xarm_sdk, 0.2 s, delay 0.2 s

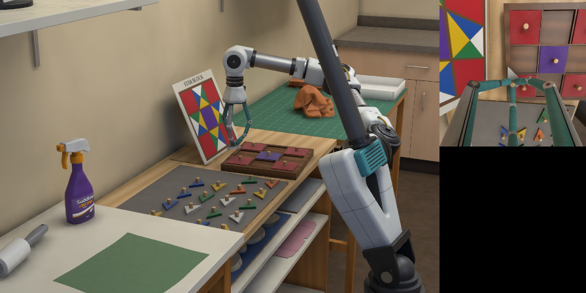R 700 -290 842, 0 0 -100, -95 30 0, 7, tips 0 -10 199, 8 5 199, -8 5 199. Base. Camera -508 1644 1590, 52 -79 -32, -84 -55 0
arm.set_servo_cartesian([699.8, -289.9, 841.9, -179.8, -0.1, -107.3])
arm.set_gripper_position(32)
arm.move_thumb(0.0, -9.8, 198.6)
arm.move_index(7.9, 4.9, 198.5)
arm.move_middle(-8.4, 5.2, 198.5)
base.move(0.0, 0.0, 0.0)

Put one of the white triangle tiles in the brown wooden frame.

arm.set_servo_cartesian([701.3, -337.8, 813.6, -179.8, -0.2, -105.3])
arm.set_gripper_position(0)
arm.move_thumb(0.0, 2.2, 194.5)
arm.move_index(-7.6, -4.8, 191.8)
arm.move_middle(7.3, -4.2, 192.1)
